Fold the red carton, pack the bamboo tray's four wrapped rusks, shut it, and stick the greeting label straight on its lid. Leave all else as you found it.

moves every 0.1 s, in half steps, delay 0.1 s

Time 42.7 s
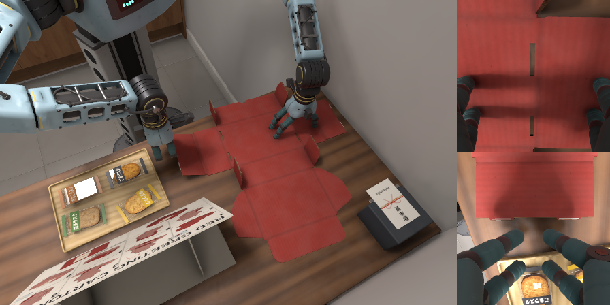C560 R461669351500600500533500406021t518481632i519518631m481519631r481481631e399586320 L556685383500600499594500533112t519566631i519434631m481434631r481566631e539602453

R558436562494488502500
R569436575486470507500
R569450583476448511500e647460530
R563472580469432515500e658460548
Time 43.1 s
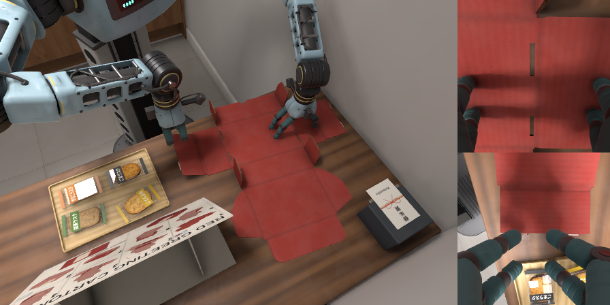C560 R468660359499600497538498408023t518480632i519520631m481520631r481480631e409583320 L556685383500600500594500533112t519566631i519434631m481434631r481566631e539602453

R553490576465420517500 Lr500493502
R547500570461414519500 Lm500506502
R545504566461412519500
R542506564461412519500
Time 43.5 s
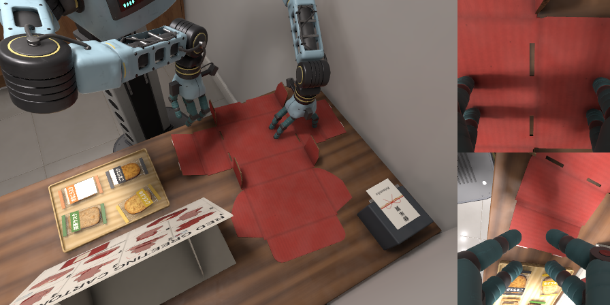C560 R478657371495597477573488433023t518480632i519520631m481520631r481480631e435577330 L556685383500600500594500533112t519566631i519433631m481433631r481566631e539602453

R540508565461412519500
R540508565461412519500e594490607 Li500509503
R540508563461414517500
R538508559463418517500 Lr500494502
